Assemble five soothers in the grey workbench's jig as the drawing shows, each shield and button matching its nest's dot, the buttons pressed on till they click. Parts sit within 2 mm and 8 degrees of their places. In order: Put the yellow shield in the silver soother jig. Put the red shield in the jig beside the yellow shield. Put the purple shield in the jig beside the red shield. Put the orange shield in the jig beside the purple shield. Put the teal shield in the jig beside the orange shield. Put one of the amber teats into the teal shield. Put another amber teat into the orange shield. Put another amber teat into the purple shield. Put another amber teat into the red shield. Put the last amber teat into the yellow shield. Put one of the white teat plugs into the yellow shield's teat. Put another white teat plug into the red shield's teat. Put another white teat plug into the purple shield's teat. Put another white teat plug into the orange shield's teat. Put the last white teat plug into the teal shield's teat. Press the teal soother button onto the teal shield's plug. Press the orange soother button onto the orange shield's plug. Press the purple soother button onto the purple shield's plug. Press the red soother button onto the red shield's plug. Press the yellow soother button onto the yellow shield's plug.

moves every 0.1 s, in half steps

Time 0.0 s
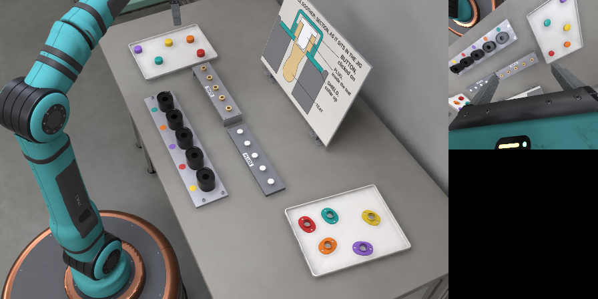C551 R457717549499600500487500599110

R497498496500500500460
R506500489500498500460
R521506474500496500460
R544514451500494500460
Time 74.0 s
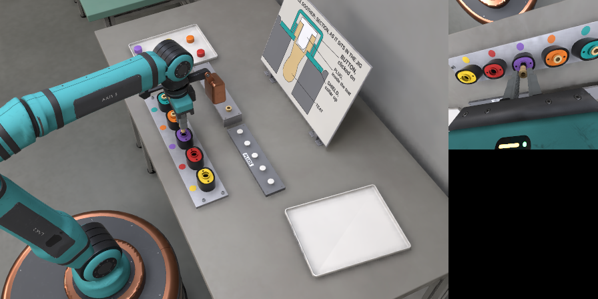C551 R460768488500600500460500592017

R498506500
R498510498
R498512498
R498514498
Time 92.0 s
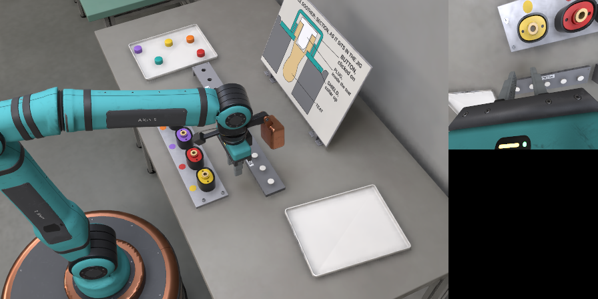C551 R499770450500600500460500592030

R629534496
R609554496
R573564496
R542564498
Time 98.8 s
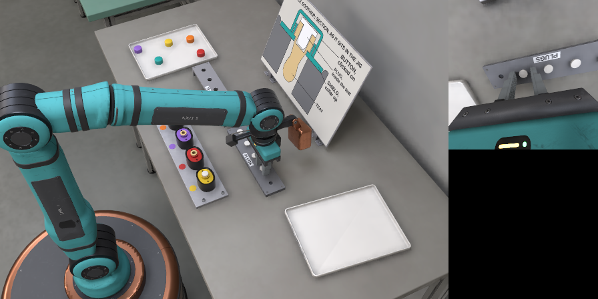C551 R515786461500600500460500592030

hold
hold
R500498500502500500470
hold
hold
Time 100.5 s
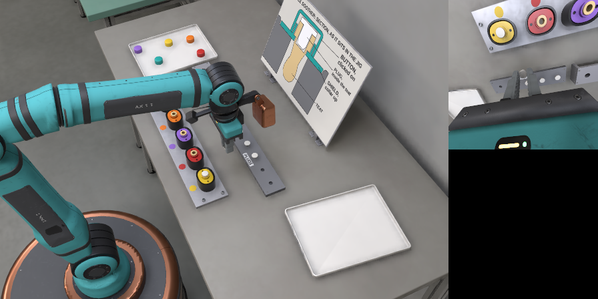C551 R492767465501600500460500592016

R364506524
R380514521
R409522515
R439528510
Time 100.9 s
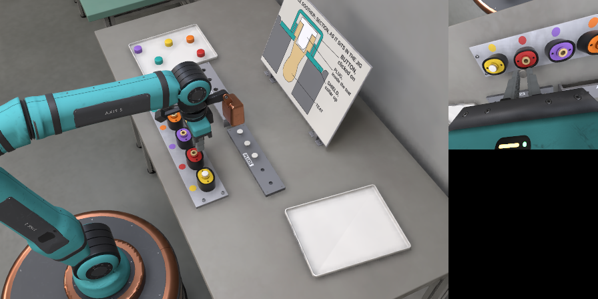C551 R471769469501600500460500592016

R466520504
R482512503
hold
hold
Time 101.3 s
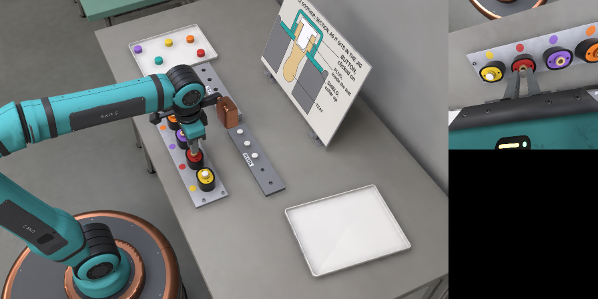C551 R468772469500600500460500592016

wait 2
R498500500
R498506500
R498510500
R498512500
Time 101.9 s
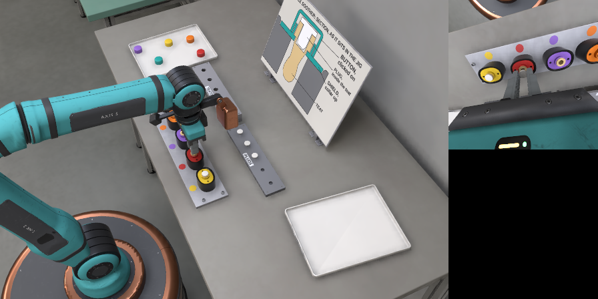C551 R468773469500600500460500592016

R498512500
R498512500
R498514500
R498512498
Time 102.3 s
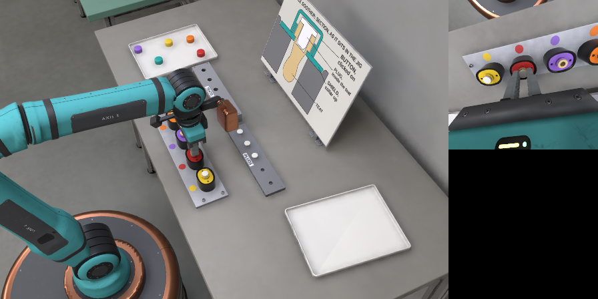C551 R468775469500600500460500592016

R498512498
hold
hold
hold
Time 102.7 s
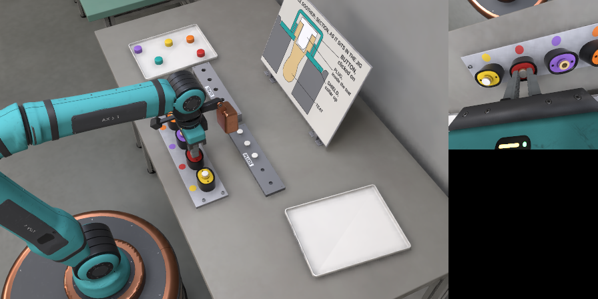C551 R468776469500600500460500592016

R498500500500500500514
hold
hold
hold
R502492500
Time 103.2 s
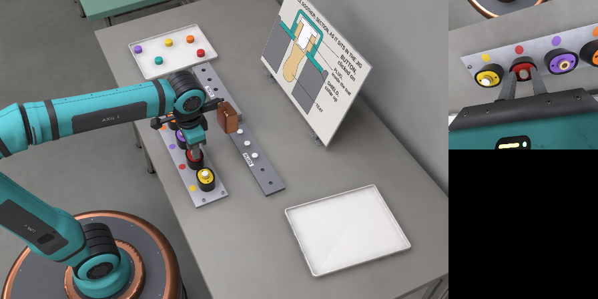C551 R468777469500600500460500592030

R508474500
R527462501
R562460505
R599468506
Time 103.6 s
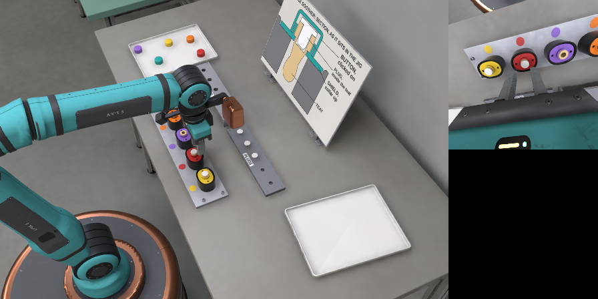C551 R473772470500600501460500592030

R626480509
R638494508
R642506508
R634522507
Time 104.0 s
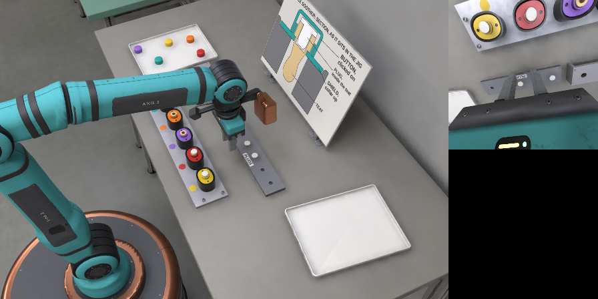C551 R495771471500600501460499592030

R615544507
R588560504
R555564502
R529558501
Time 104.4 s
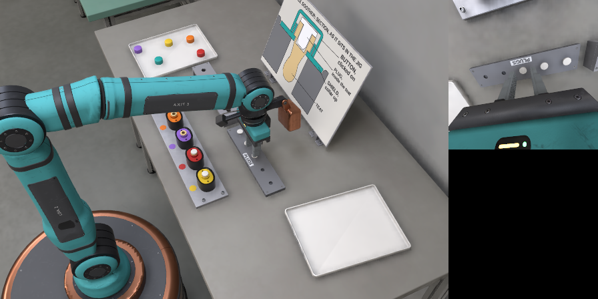C551 R510780472499600500460499592030

R510546500
R502532500
R500518500
hold
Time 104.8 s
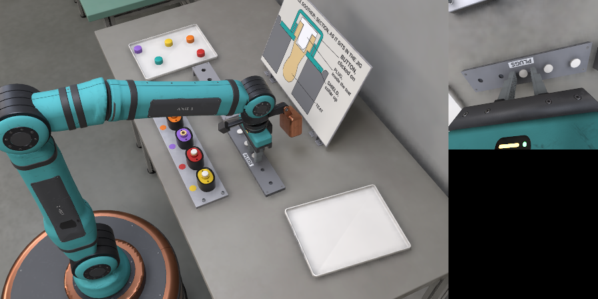C551 R510785472500600500460500592030

hold
hold
R498498498500500500470
hold
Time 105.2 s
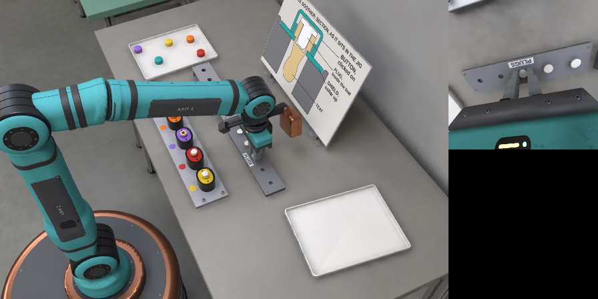C551 R511786472500600500460500592016

hold
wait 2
R498486500
R498472500
R494448501
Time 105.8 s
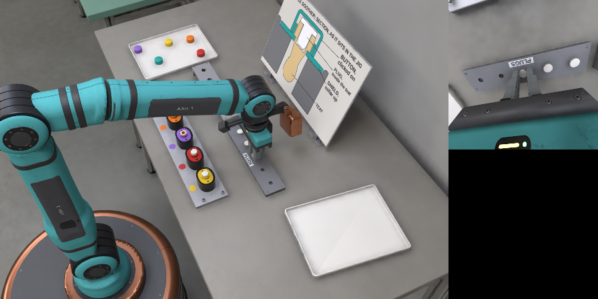C551 R511784472500600500460500592016

R486428503
R463416509
R434414519
R404432528
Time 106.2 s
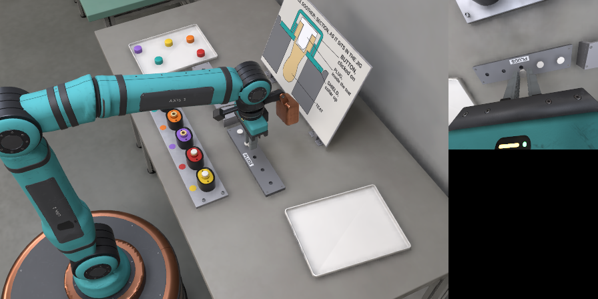C551 R506772473500600500460500592016

R384454534
R373476538
R369490539
R367498539
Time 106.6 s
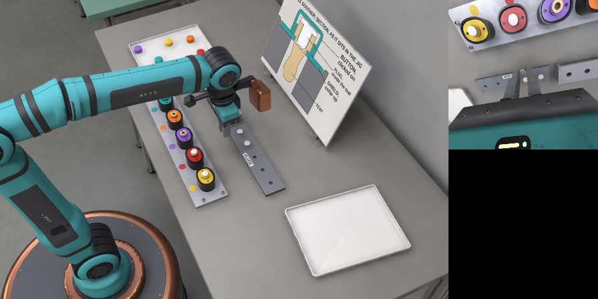C551 R487767479501600500460500592016

R369502539
R377508538
R388514533
R413522525
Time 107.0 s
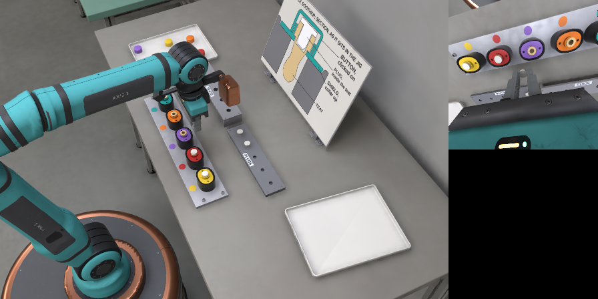C551 R467768486501600500460500592016

R440526517
R467522510
R483514505
R492504501
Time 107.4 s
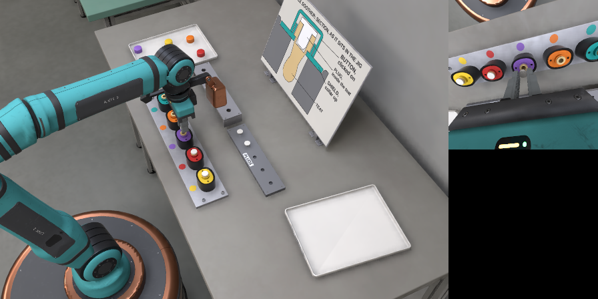C551 R460771488500600500460500592016

hold
hold
hold
R498502500
R498506500
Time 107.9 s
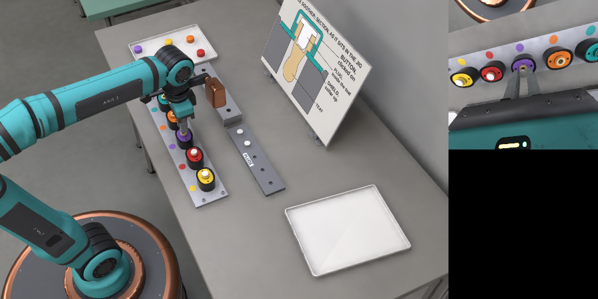C551 R460772488500600500460500592016

R498512500
R498514500
R498514498
R496514499
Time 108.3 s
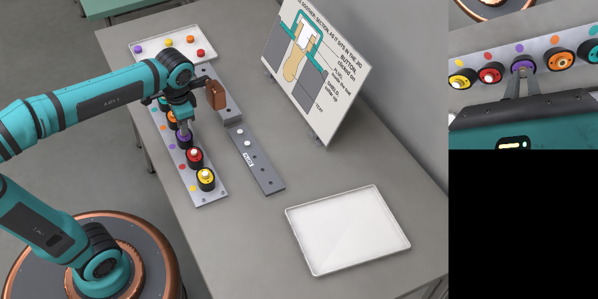C551 R460774488500600500460500592016

R496512499
R498512500
R498510500
hold
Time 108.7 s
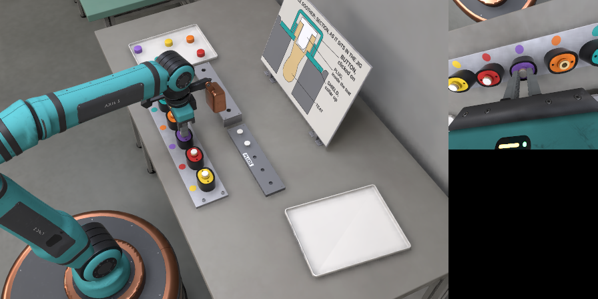C551 R460776488500600500460500592016

hold
hold
R498500498500500500514
hold
hold
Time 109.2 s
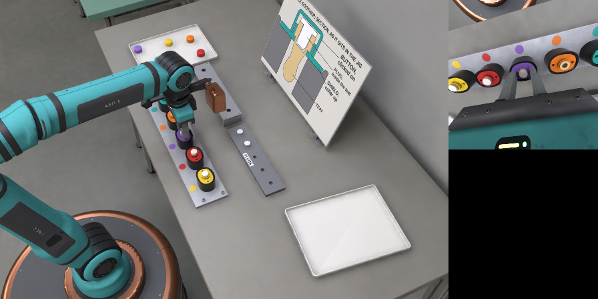C551 R459777488500600500460500592030

hold
R500488500
R506472499
R526462497
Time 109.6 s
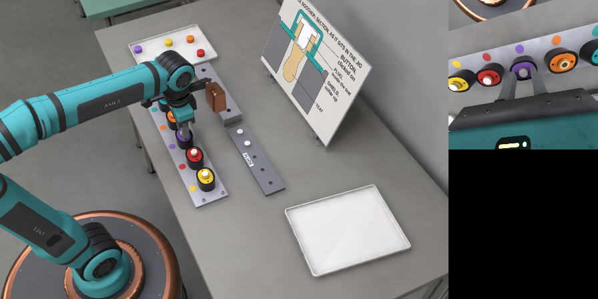C551 R460775488500600500460500592030

R558462493
R588472491
R612482489
R624490487
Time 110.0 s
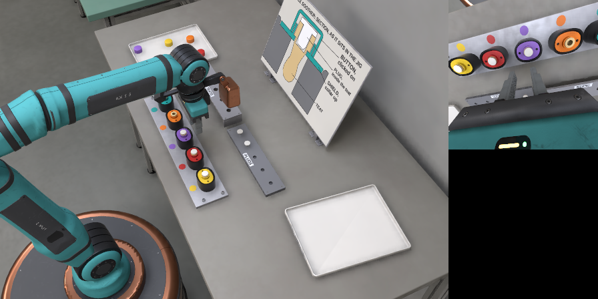C551 R472770487500600501460499592030

R630496486
R630506486
R628518486
R613536487
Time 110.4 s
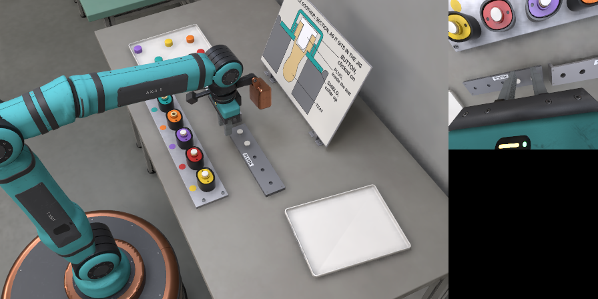C551 R493771485499600501460499592030

R590554489
R560562493
R532560496
R514548497
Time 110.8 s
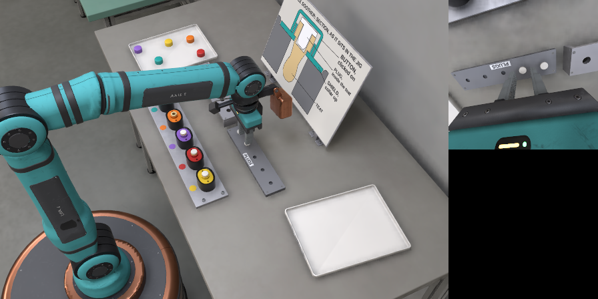C551 R505780484499600500460499592030

R504536499
R500524500
hold
R500504498
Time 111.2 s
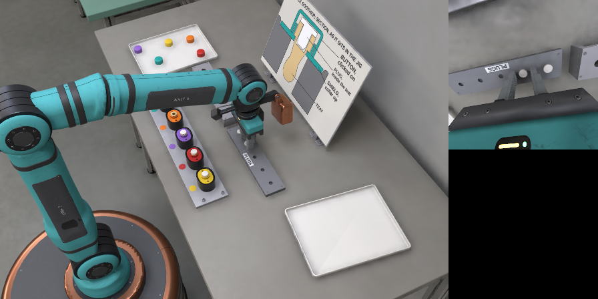C551 R505785484500600500460500592030

hold
hold
hold
R498498500500502498470
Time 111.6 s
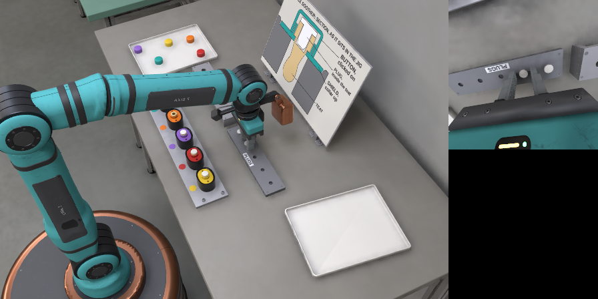C551 R506786484500600500460500592030

hold
hold
R498498498500500500500
R498494498
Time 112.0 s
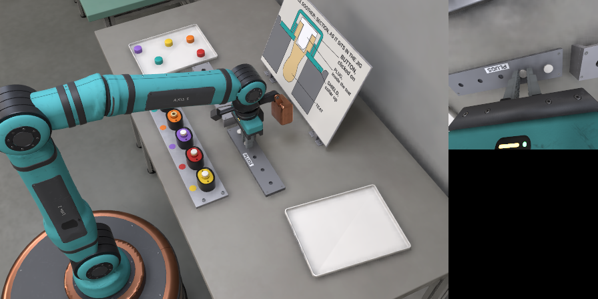C551 R505786484500600500461500592016

R498482498
R498464498
R490438502
R479416508
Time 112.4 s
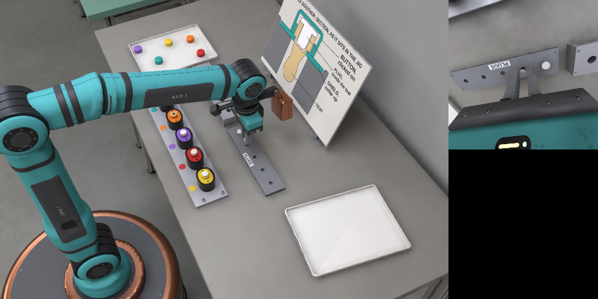C551 R505780484500600500461500592016

R449412520
R419418534
R390442545
R376464552
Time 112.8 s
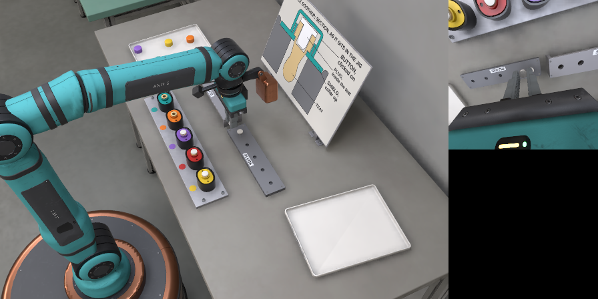C551 R492768489501600500460501592016

R368484556
R364494556
R364498556
R366502556
